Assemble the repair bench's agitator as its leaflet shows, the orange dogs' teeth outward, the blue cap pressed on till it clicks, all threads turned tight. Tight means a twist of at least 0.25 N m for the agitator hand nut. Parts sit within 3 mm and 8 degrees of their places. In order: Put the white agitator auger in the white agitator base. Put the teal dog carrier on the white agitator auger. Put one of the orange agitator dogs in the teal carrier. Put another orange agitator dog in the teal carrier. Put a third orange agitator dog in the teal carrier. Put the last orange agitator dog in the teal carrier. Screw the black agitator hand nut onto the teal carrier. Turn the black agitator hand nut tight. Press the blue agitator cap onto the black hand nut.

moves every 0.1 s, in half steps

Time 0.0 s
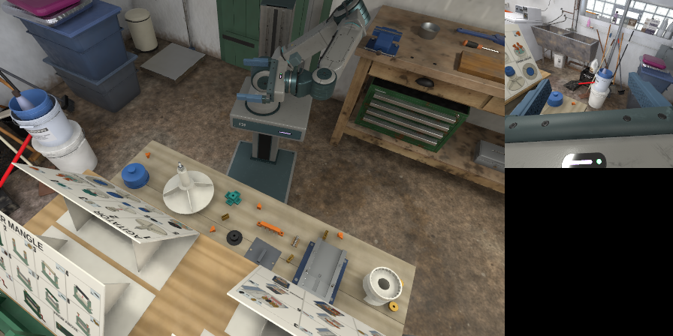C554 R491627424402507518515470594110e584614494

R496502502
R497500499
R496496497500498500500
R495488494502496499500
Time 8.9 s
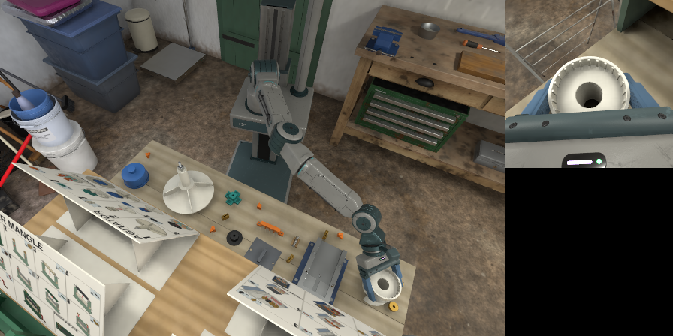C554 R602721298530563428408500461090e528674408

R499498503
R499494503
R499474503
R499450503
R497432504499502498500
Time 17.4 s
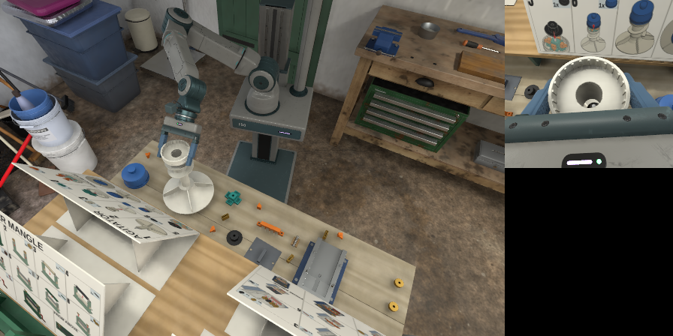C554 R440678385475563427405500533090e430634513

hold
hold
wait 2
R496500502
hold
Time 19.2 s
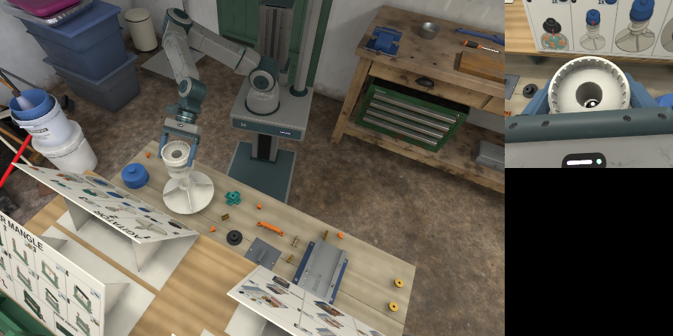C554 R439679386475563426405500533090e429634513

R497500499e500498500 B500500500
hold
hold
R499500503
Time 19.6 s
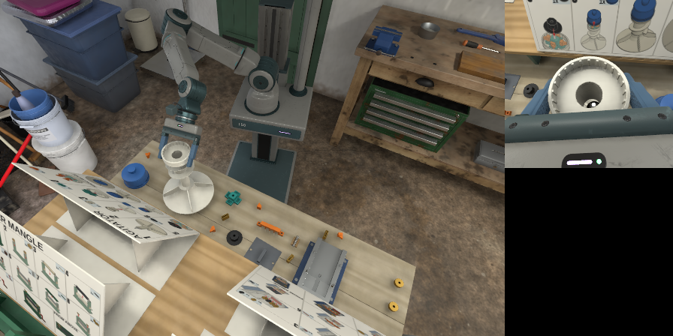C554 R440679385475563426405500532090e429634512

R497500504
hold
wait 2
R499502498
R500502500
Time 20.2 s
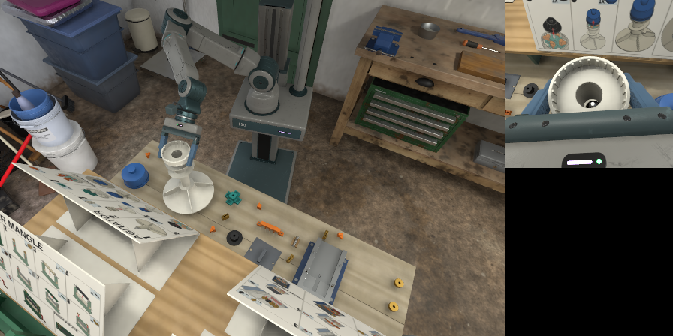C554 R439679386475563427405500532090e429634513

R500504500
R498504501
hold
R496504502
hold
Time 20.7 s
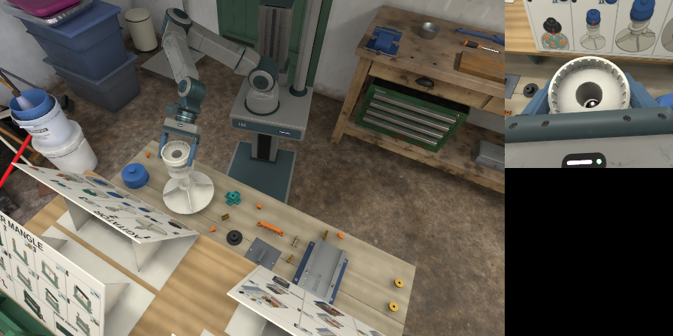C554 R439679386475563426405500532090e429634513

R496504500
R496504497
R498504496
hold
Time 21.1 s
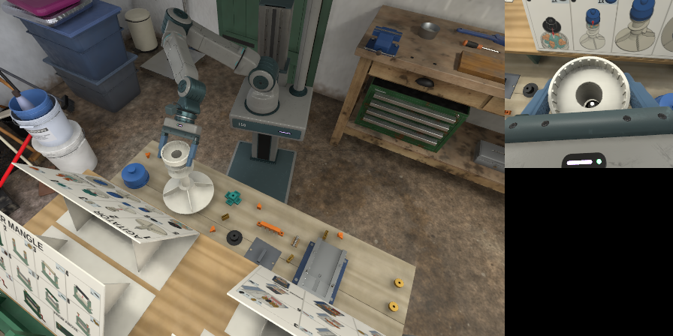C554 R439679386475563427405500532090e429634513

R499504498498500501500
hold
R500504500
hold
hold
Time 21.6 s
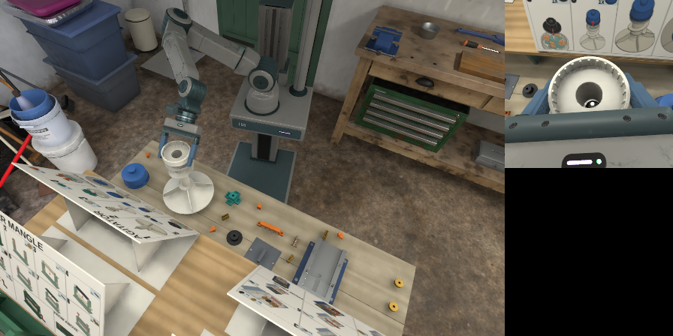C554 R439679386475563426405500532090e429634513

hold
R497504499
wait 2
R499504498
R501504497
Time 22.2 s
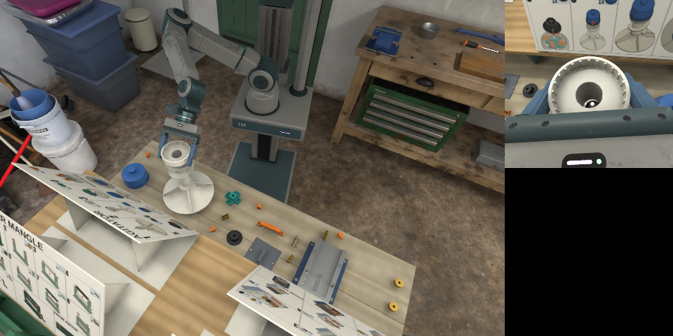C554 R439679386475563426405500532090e429634513

R502504499
hold
R501504502
R499504503
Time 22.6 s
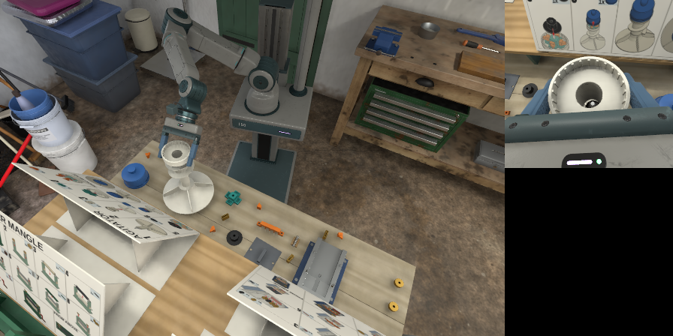C554 R440679386475562426405499532090e429634513

R496504502
R496504500
R495504498
R496504495
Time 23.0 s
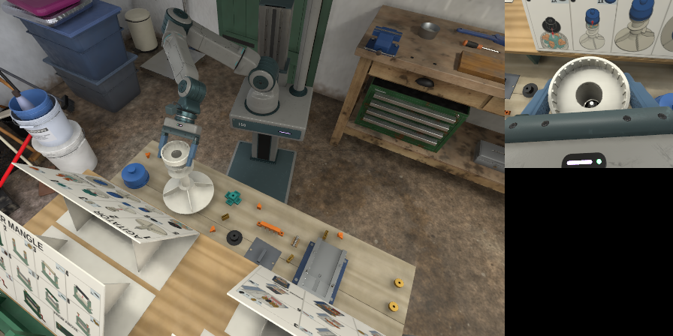C554 R439680386475563427405500532090e429634513

hold
R502498495
R504498498
hold
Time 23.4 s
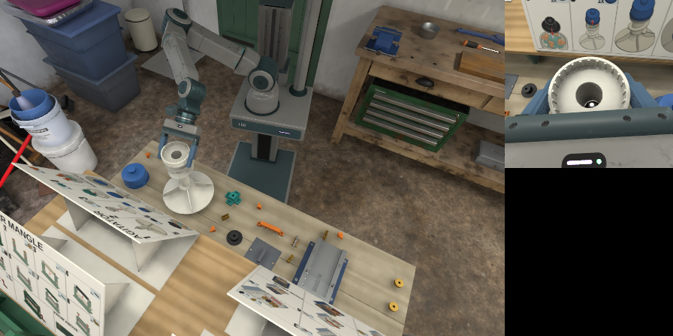C554 R439680386475563427405499532090e429634512

R505500502
hold
R501500502
R500500500
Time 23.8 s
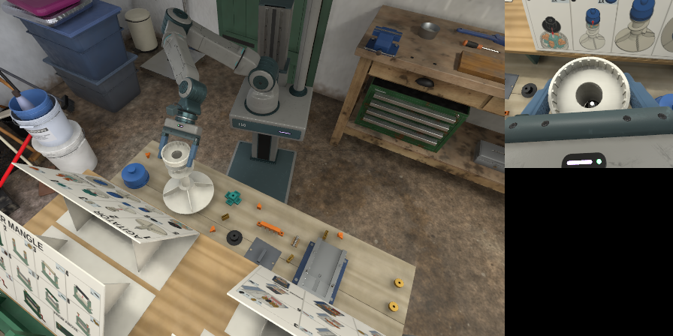C554 R439680386475563426405499532090e429634513

hold
hold
R500500500
R500502500
R500506500
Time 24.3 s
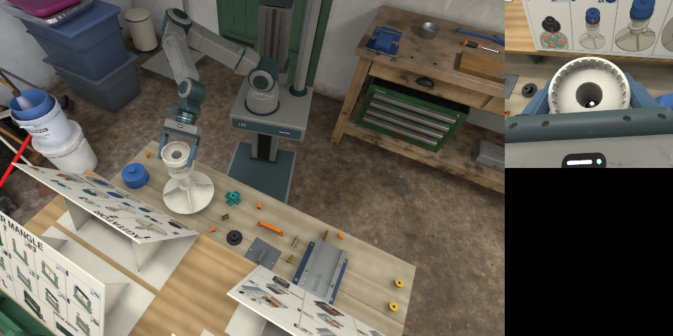C554 R439680386475563426405500532090e429634513

R500508500
R500508500
R500508500
hold
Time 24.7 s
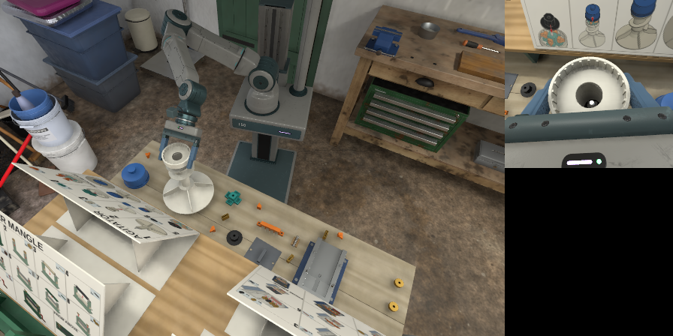C554 R439682386475563426405500532090e429635513

R500502500
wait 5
R502498499
hold
hold
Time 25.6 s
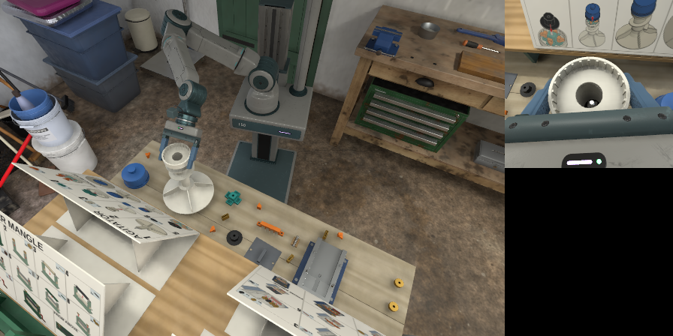C554 R439682386475563426405499532090e429635512

R502518499
R502538499e486528494
R501550497e483536493
R501548497e485534492
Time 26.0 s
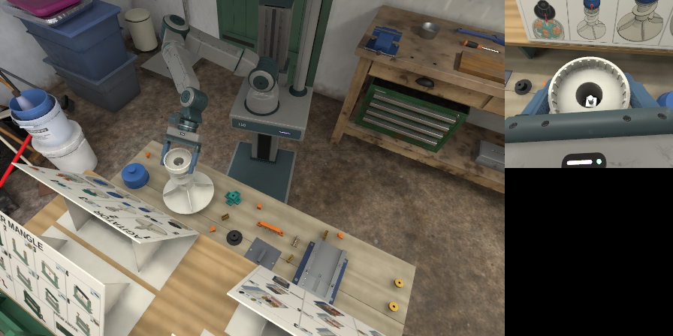C554 R439690386475563427405499532090e427639511

R502548499e485534492
R503546496e485536492
R503540496
R503532496
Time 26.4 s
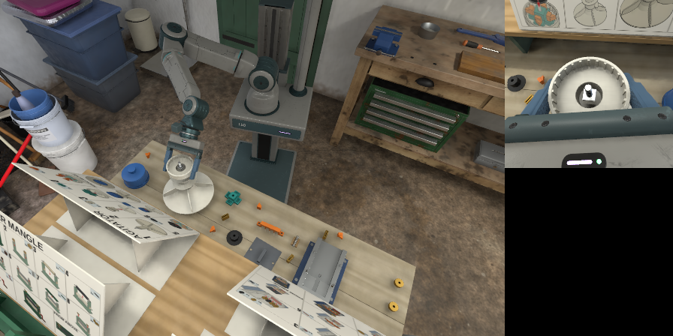C554 R439699386475563426405500532090e424646510

R503524496
R503516496
hold
R502506495502500499520
